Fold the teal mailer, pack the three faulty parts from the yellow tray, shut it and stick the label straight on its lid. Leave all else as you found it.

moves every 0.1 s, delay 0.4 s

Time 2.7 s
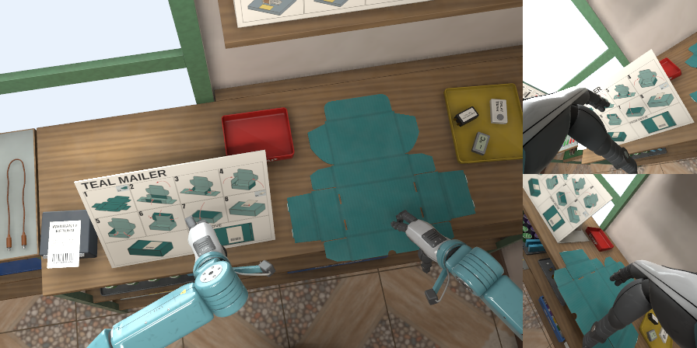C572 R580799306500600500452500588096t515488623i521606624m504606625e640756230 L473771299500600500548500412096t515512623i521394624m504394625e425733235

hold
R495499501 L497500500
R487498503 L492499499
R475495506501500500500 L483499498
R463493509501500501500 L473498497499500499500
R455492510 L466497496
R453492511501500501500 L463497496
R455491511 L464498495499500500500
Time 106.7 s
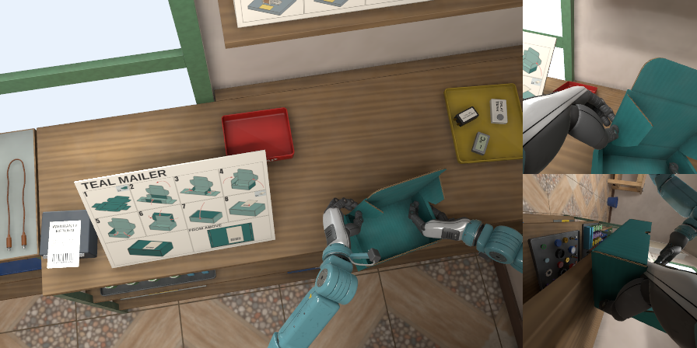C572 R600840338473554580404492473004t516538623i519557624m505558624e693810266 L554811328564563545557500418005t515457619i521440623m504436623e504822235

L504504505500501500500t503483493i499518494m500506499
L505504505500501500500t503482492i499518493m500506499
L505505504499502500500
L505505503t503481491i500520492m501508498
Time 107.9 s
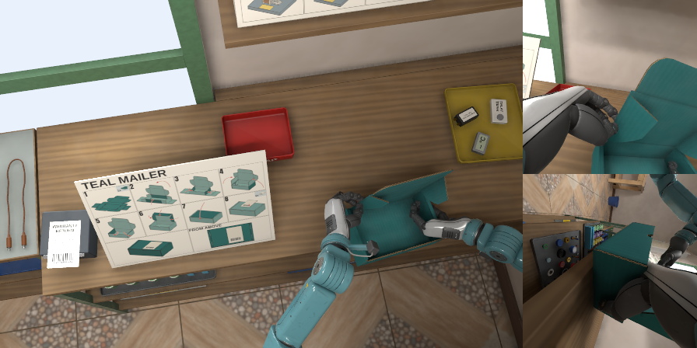C572 R600841338475555580404493474004t517537624i519555623m505556623e693810266 L555810331565564540551501414000t516455620i527445624m505442624e503820239

L494502500t501500500i501502499m500499500
R498513499504499501500 L493501499499500502500t500507502i500496501m500496501
R499511500499498499500 L488501494497500505500t500516503i497489501m500490501
R499507501493497497500 L483500489495500508500t500513503i494492501m500496501
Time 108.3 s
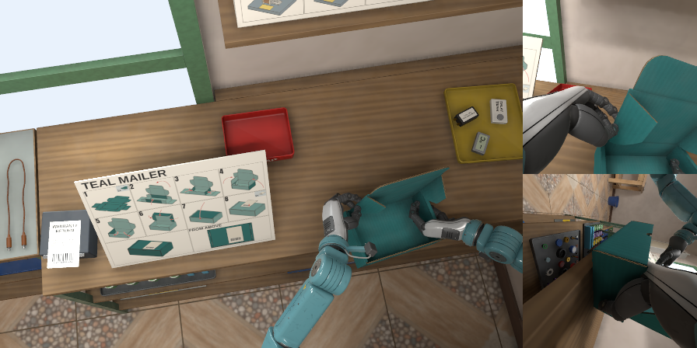C572 R600841338474554580404493474004t517537624i519556623m505556623e693811266 L553810330565565539551501414000t516456620i529442624m504441623e502820238

R500503502490497496500 L479499485494500511500t500514502i494493501m500493501
R500500502488497496500 L478499484493500512500t500505500i496498500m500498500
R500500502492498497500 L481500486493499510500t500507500i497494500m500493500
Ri501482492m500491496 L487499490495500507500
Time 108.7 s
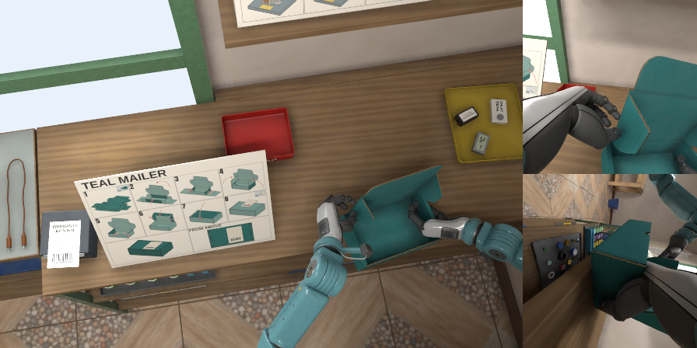C572 R599841338474559577404493473004t516538623i519556623m505557623e692810267 L549811328561570536551500414017t516467623i528436625m504435624e499818237

L493500494497500504500i498496500
hold
hold
hold
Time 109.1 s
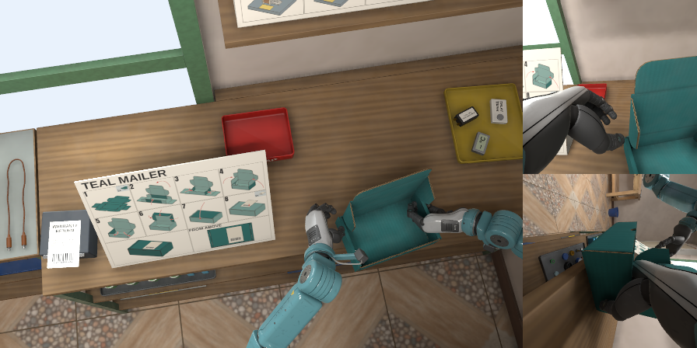C572 R599841338475569567405494470004t515539623i519557624m505558624e691804272 L540811322551581531551500414029t515475624i523431625m504431625e493814236

hold
hold
L501501501
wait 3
L507501503504497494500e502506495
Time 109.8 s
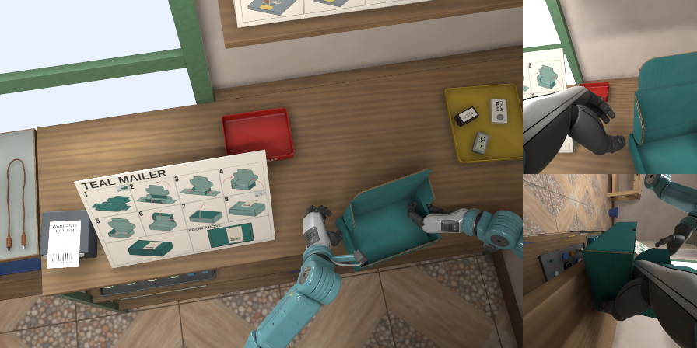C572 R599841338475569568405494470004t515539623i519557624m505558623e691804272 L539811320548583528551500414037t515479624i521427625m504427625e492812236

L515502506509495488500t500499500m500499500
L522503509510495485500t500500501m500501500
L525503512509496485500t500497500i500503500m500502500
L521502513506499490500t500496500m500501500
L514502512503502496500t501487497i500508498m500503499
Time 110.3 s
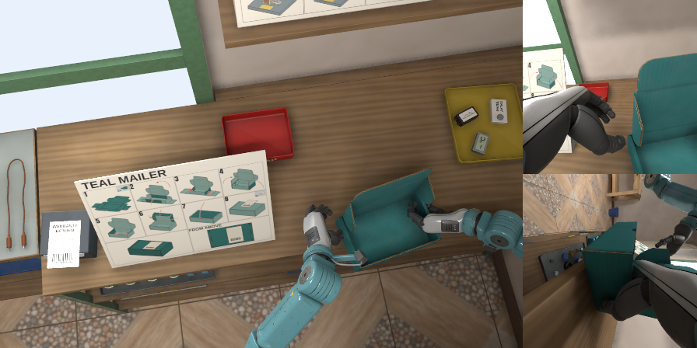C572 R599841338475569568405494470004t515539623i519557624m505558623e691804272 L539811321548582529552500414037t515479624i521427625m504427625e492813236

L509501511502504499500t501491498i500506499
L507501510501505499500t501492498i500506499m500503500
L505500509500505500500t501495499i500504499m500502500
L504500508500504500500t501494499i500505499m500503500
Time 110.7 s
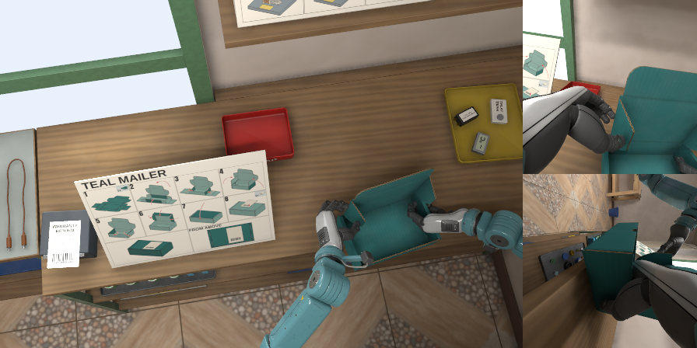C572 R599841338475569568405494470004t515539623i519557624m505558623e691804272 L549811325562566542557500418034t515478625i521429625m504428625e500821234

L503501507500503500500t501494499i500505499m500503500
L503501505500502500500t501493498i500506499m500503499
L503500504500502500500t501492498i500506499m500503499
L503500504t500492498i499507499m500503499
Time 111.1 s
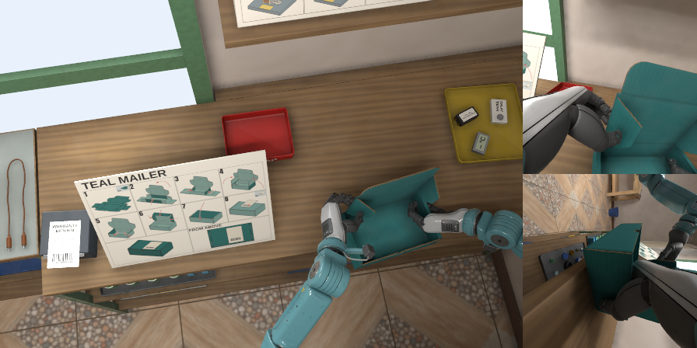C572 R600841338475569568405494470004t516539623i519557624m505557623e691804272 L553811330566564539551500414021t515468623i521434624m504431624e501820236

L502501504500501500500m500503500
L502501503500501500500t501492498i499507498m500503500
Rt504528486i501482491m500493497 L502501503500501500500t501495498i500505498
Lt501492497i500507497m500503499
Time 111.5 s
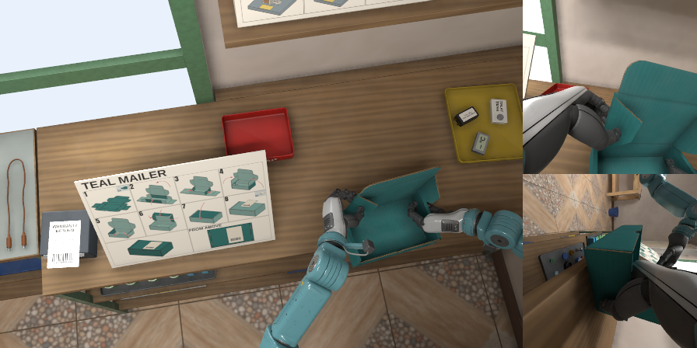C572 R599841338475569568405494471003t516539623i519557624m505557623e691804272 L554811332567564537548500412014t516464622i521438624m504434624e501819238

Lt501491497i500507498
R500502499499500500500 Lt500495499i500505499m500502500
hold
Ri495481491 Lt500496499i500505499m500502500
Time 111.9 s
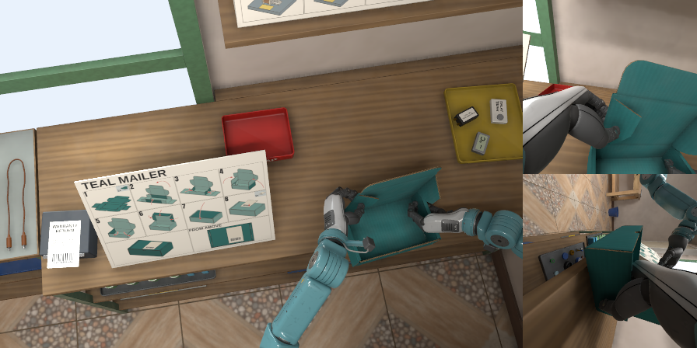C572 R600841338475569568405494471003t516539623i519557624m505557623e691804272 L555811333568564536547500412008t516461622i520440624m504437624e502818239

Lt500495499
L499500500t500493497i500506498m500503499
L497500499499500501500t501489496i500508497m500503499
L495500499t501488495i500509497m500504499
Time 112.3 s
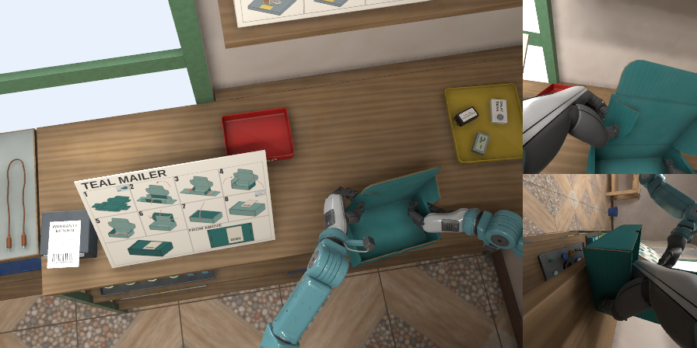C572 R599841338475569568405493471003t517538623i523557624m504557623e691804272 L555811333568564536546500411003t516459621i521443624m504439624e502818239

L493499498500499501500t500491497i500508498
L492499498500498501500t500494498i500505499m500502500
L492499498t500498499i500501499m500500499
Rt505528486i497480490 L493499498499499501500t501499500i500500499m500499500
L494500498499499501500t501500500i500499500m500499500
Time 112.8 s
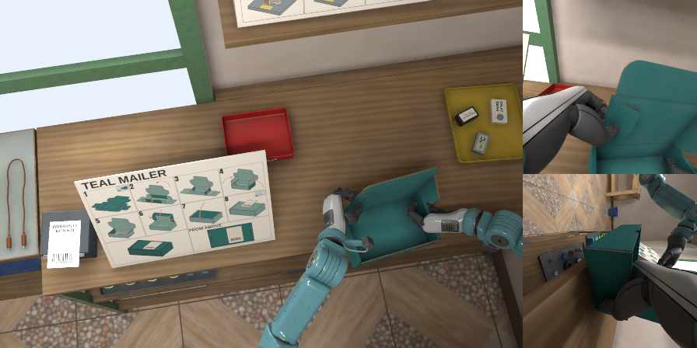C572 R599841338474569567405493471004t516539623i522557624m504558623e691804272 L554811333567565535546500411002t516459622i521443624m504441624e501818239

L493499497499499502500
Ri494479489 L488500493497499505500t501499499i499500500m500499500
L482499488495499508500t501500499i499499499m500498500
L479498485494500511500t501510500i499492499m500492500
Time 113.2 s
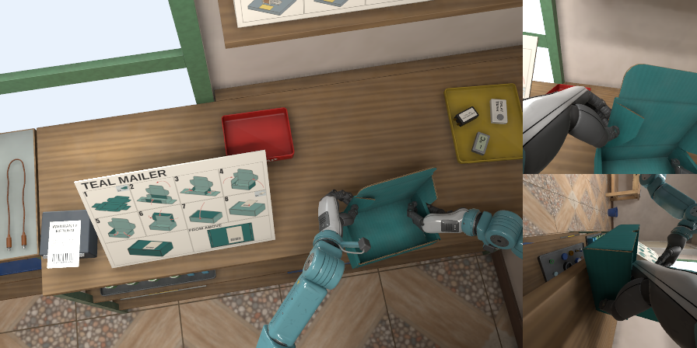C572 R599841338474569567405493471003t517539623i525557624m504558623e691804272 L551811332566566536548500412005t515461622i521442624m504440624e500818238

Rt507528486i499481490 L478498484493500512500t500508502i500495501m500496501
L482499486494500510500t500513502i501490501m500492501e484486498
Ri501482491 L487500490496500507500t500511502i501492501m500493501
Ri503483492 L493500495498501504500t500510501i500493501
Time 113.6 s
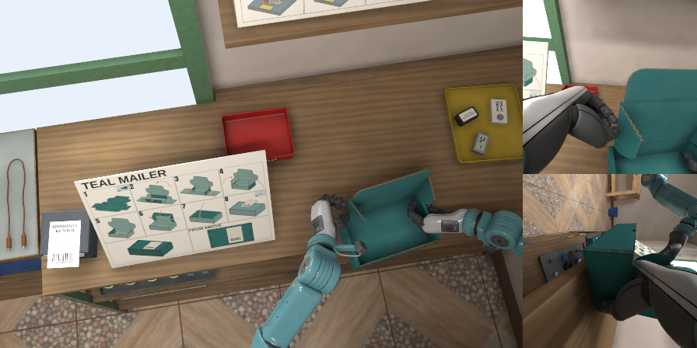C572 R599841338474569567405493471004t516539623i521557624m504558624e691804272 L546811329561572534549500413005t515460622i521441624m504439624e496816237

hold
L500500500499500500500
Ri501481491 Li500499500
hold
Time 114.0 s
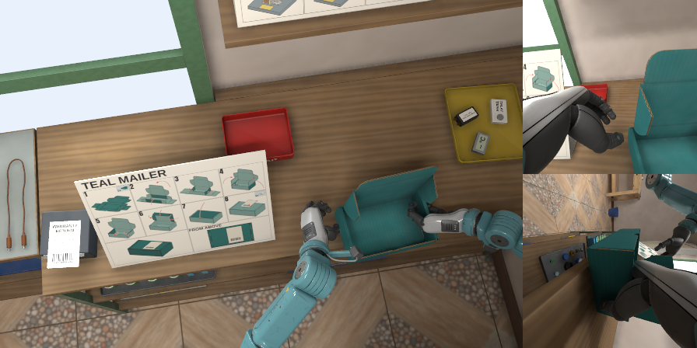C572 R600841338475570567405494471003t515539623i516557623m504558623e691804272 L537811323549582528549500413031t515475624i521430625m504429625e490811236

B501500500
B508498500
B521495501
B535491502
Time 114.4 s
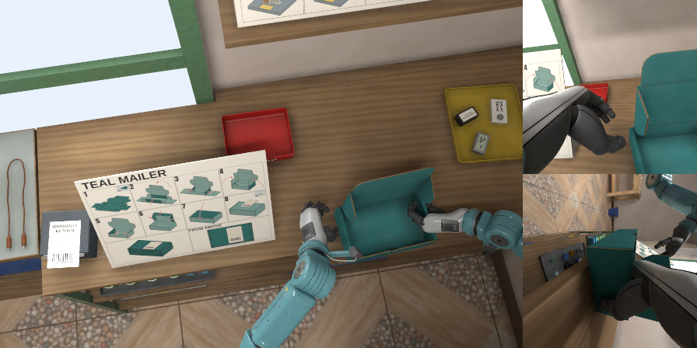C572 R599841338475570567405494471003t516539623i518558624m504558624e691804272 L537811323549583527549500413037t515479624i521427626m504427625e490810236

B547489502
Rt506527487i502481492 B554487502
B555487502
B552487502
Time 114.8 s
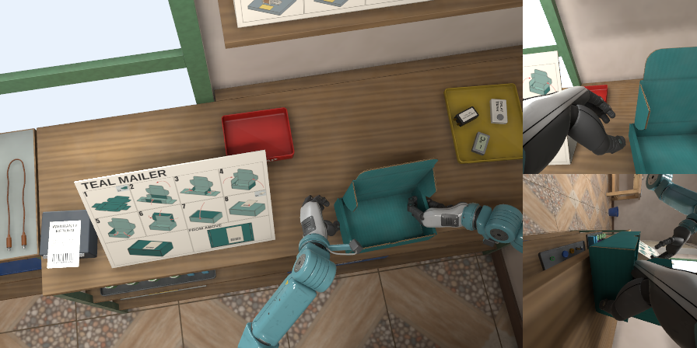C572 R600841344475569567405494470003t516539623i517558624m504558624e691804276 L537810328549583528549500413037t515479624i521427625m504427625e490810240

B545489502
B533492501
B519496501
Rt505525487m501492496
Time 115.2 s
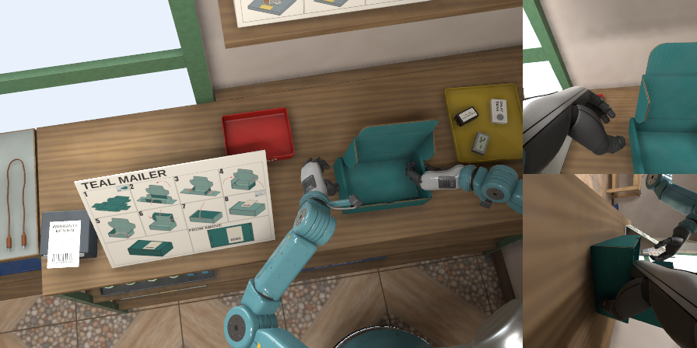C572 R600841365474570567405494470003t516540623i516558624m504558624e692804300 L538811349549583528550500413037t515479624i521427625m504427625e492810263

hold
hold
hold
hold
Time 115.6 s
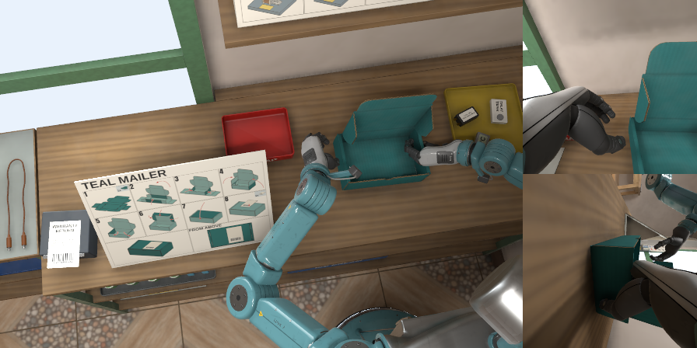C572 R601841382474570567405494469003t516540623i516558624m504558624e693804316 L539811365548583528550500413037t515479624i521427625m504427625e493810278

hold
R505500505 L505500503
R510500510500499500500 L511500507500499500500
R513500512500498500500 L514500509500498500500
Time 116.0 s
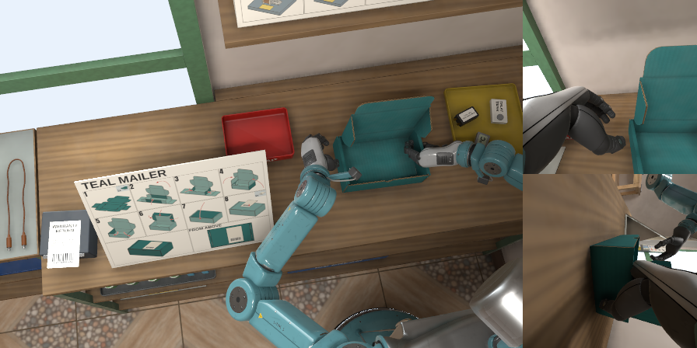C572 R601841381474570567405494469003t516540623i516558624m505558624e693804316 L539811364548583528550500413037t515479624i521427625m504427625e492810278

R512500511 L513500508500499501500t500501500
R507500507500501500500t504525488i503480491 L506498503502503503500
R501499502500503500500t504522490i503483492m500493496 L499496498504509506500t500502500i500499500m500499500
R498499499499505500500t503518493i504486494m500494497 L493493494506516511500t500501500
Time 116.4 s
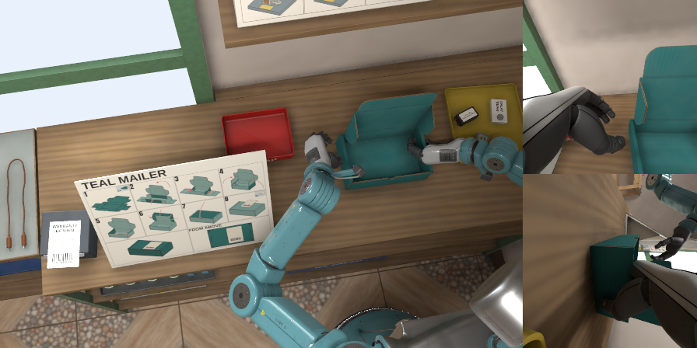C572 R604841383473570567405494468003t516540623i516558624m505558624e693803316 L542811366548583528551500414037t515479624i521427625m504427625e494810280

R497498499499507500500t503512496i503489496m500496498 L491491492507521515500t500502500i500498500m500498500
R497498499499508500500t501504499i500497499m500498500 L491489491508523517500
R497497499499509500500t500500499i497501500m501500500 L490489491509524518500t500502500i500498500m500498500
R497497498499509500500t500500499i497502500m500501500 L490489491509524517500
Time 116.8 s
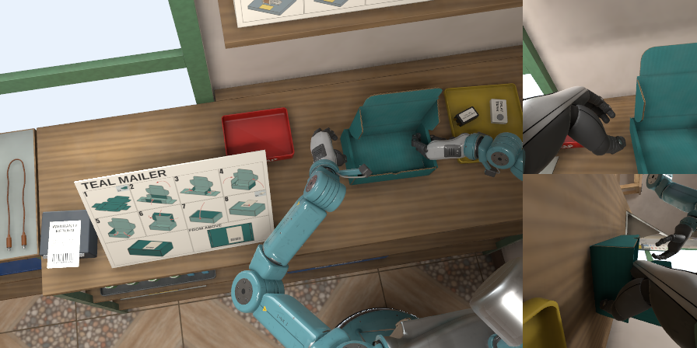C572 R606841386474570567405494470003t516540623i516558624m504558624e694803316 L544810367546584528546504411038t515480624i521427625m504427625e495810281

R498496497499508500500t500501499i498500500m500500499e499502499 L490490491509524517500t500502500i500498500m500498500
R500491493499506500500t500501500i499501500m500500499 L490490491509524517500
R502484487499504500500t500498500i499504500m500503500 L491490491508523516500t500502500m500498500
R504477479t500489501i500509501m500508501 L493492492507518513500i500499500m500499500
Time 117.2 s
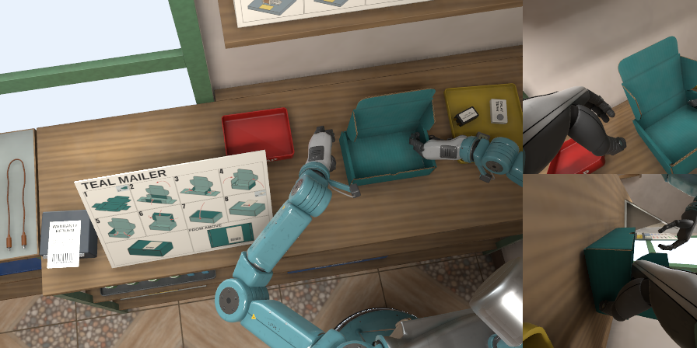C572 R605840385482571568402494481006t515538623i518559624m504559624e693803316 L539806364533591526512523403042t515482624i521425625m504425625e487804277

R506471475500501500500t500491501i502504501m500503501 L495495495505512509500
R509471474498502501500t500489501i502508501m500507501 L497498497502507505500
R513472476495505504500i503506500
R523475481489512509500i503505500m500505500
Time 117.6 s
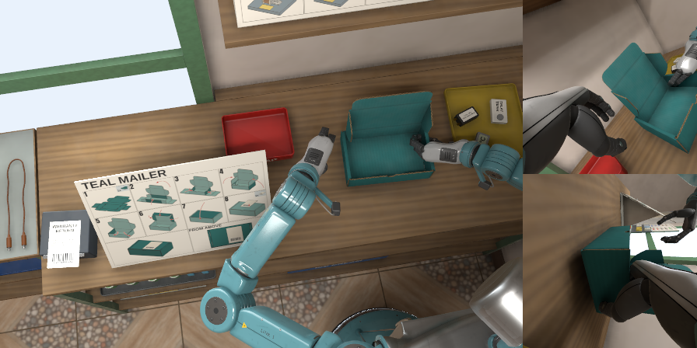C572 R605835381489572568401494490011t515536623i516561624m504562624e694804315 L534801360518594529468534411046t515484624i521423625m504423625e480797272

R533478487484518513500i503501500m500501500
R537480493481520516500t500498500i502501500m500502500
R534479497481521516500t500497500i501502500m500503500
R525477504481520515500t500497500i500503500
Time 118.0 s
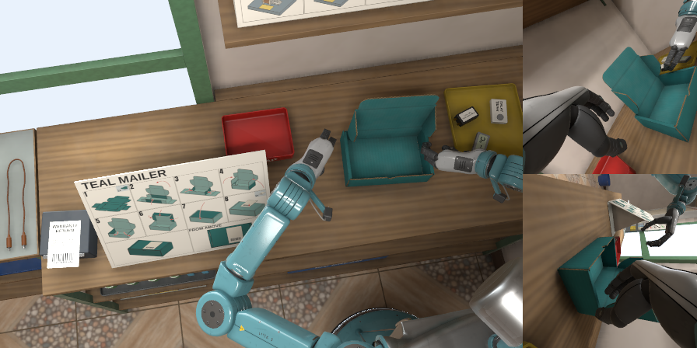C572 R610823370489575566401489496030t515524624i519570625m504569625e701801312 L533801359515594531458534416047t515484624i521422625m504422625e478795270

R516475511482519515500t500497500i500503500m500502500
R511472516483519514500t500496500i500504500m500504500 L500500501
R508473517484518513500t500497500m500503500
R506478514487515511500t500496500i500504500m500504500
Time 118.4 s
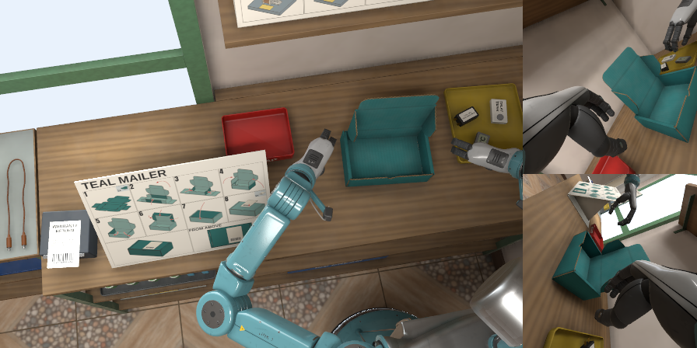C572 R625814367488587547409471531035t515522624i521572625m504572625e712797304 L533800359515594531459534416047t515484624i521422625m504422625e478795270

R504485512490511507500
R505497515493507502500
R505508523493505497500m500501500
R507518535491506492500
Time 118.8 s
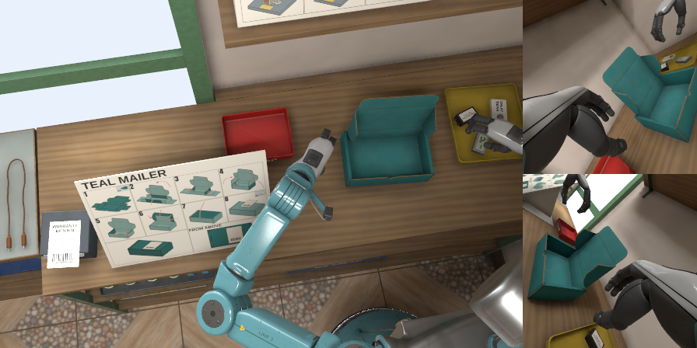C572 R629805372481593531426466558042t515518624i521575625m504576625e712794306 L533800359515594531459534416047t515484624i521422625m504422625e478795271

R509524544489507490500t501499500i500501500m500501500
R510527548488508489500
R509529546488508489500t500499500
R507533534492506492500
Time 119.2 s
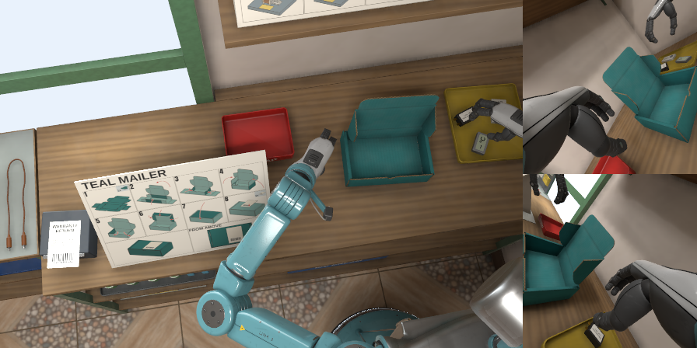C572 R631804380481596519436473572047t515516624i521578625m504578625e708793311 L533800359515594531459534416047t515484624i521422625m504422625e478795271

R505537521496504495500
R503533510498502497500
R501526504
R500514500
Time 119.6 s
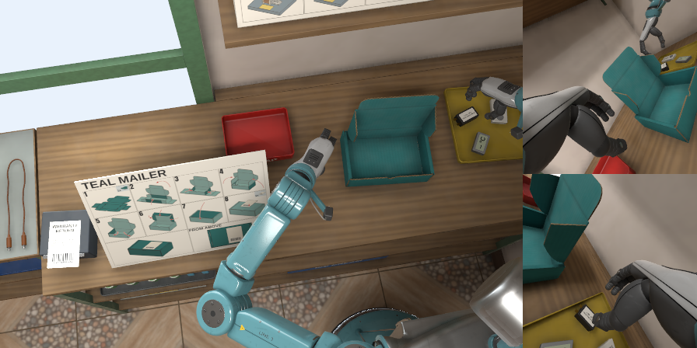C572 R635814397495600504441494581049t515515624i521579625m504579625e694791322 L533800359515594531459534415047t515484624i521422625m504422625e478795271

hold
R500500500501500500500
hold
hold
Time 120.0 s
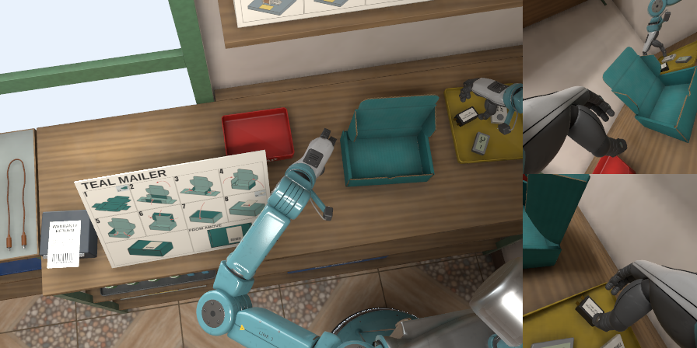C572 R637827402500600499444501583049t515515624i521579625m504579625e688793324 L533800359515594531459534416047t515484624i521422625m504422625e478795271

hold
L500500499
R500499500 L499499498
hold
L500500500
hold
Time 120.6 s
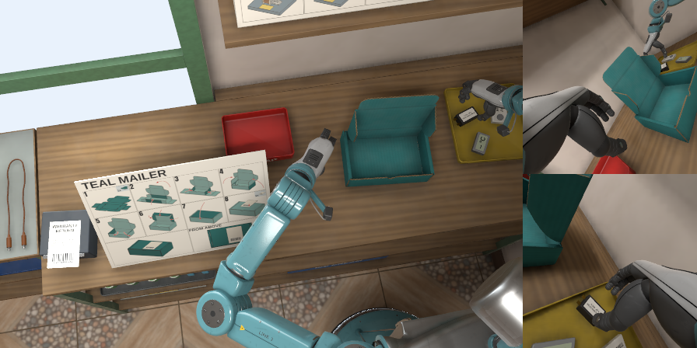C572 R637828402500600500444500583049t515515624i521579625m504579625e689794323 L533800359515594531459534416047t515484624i521422625m504422625e478795271

R500500500
R500502500
R500505500500501500500
R501510500500503500500
R502516500500504500500
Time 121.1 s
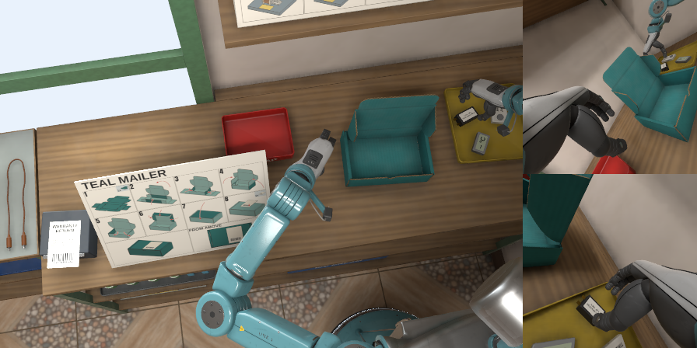C572 R637828402500600500444500583049t515515624i521579625m504579625e689794323 L533800358515594531459534416047t515484624i521422625m504422625e478795270

R502519501500504500500
R502520501500504500500
R501518501500504500500
R501513501500503500500
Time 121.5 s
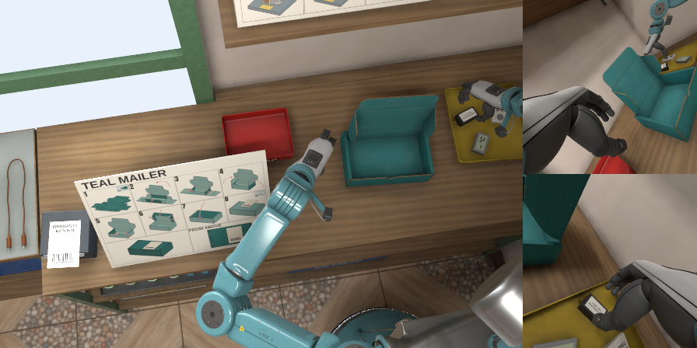C572 R637831402500600500446500584049t515515624i521579625m504579625e689795323 L533800358515594531459534416047t515484624i521422625m504422625e478795270

R501507500500502500500
hold
R500501500
hold
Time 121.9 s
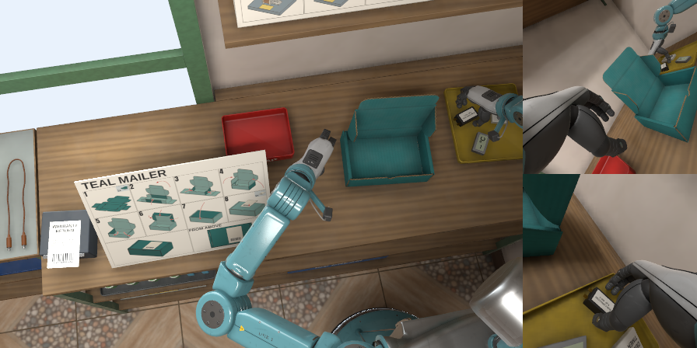C572 R638839403500600500451500587049t515515624i521579625m504579625e688798322 L533800358515594531459534416047t515484624i521422625m504422625e478795270

Rt500501500
Rt500507500i500496500m500498500
Rt500502500i500498500
Rt500505500i500497500m500498500
Rt501510498i500493499m500495499
Rt500502500i500497500m500496500
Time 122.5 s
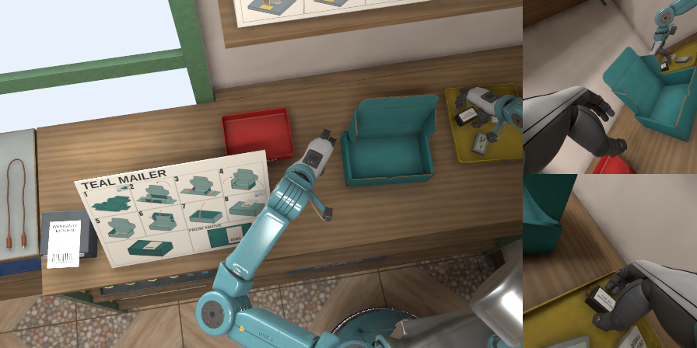C572 R638840403500600500452500588048t515515624i521579625m504579625e688799321 L533800358515594531459534416047t515484624i521422625m504422625e478795270

Rt500506499i500496500m500497500
Rt499496501i500501501
Rt500499500
Rt500506499i500496499m500497499
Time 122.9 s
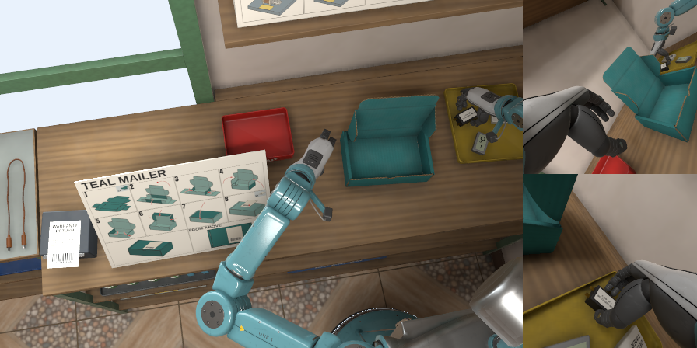C572 R638840403500600500452500588035t516524624i521573625m504575625e688799321 L533800358515594531459534416047t515484624i521422625m504422625e478795270

Rt501516497i500490498m500494499
Rt500499500i500498500m500499500
Rt500501500i500498500
Rt501506499i500494499m500499500
Rt501515497i499490498m500496499
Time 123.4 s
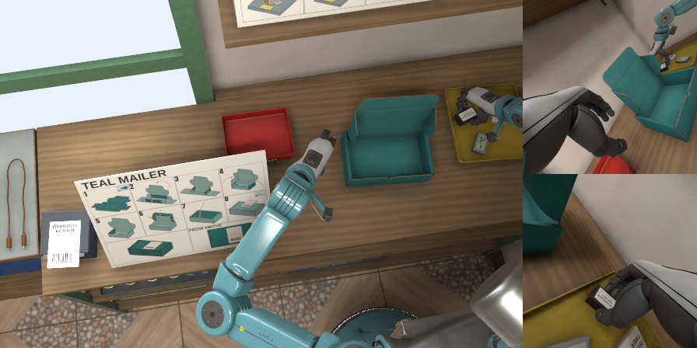C572 R638840403500600500452500588031t515525623i521571625m504572625e688799321 L533800358515594531459534416047t515484624i521422625m504422625e478795270

Rt502518495i499488497m500494498
Rt502518495
Rt502519494i500486496m500493498
Ri500485496
hold
R500497500t502519494
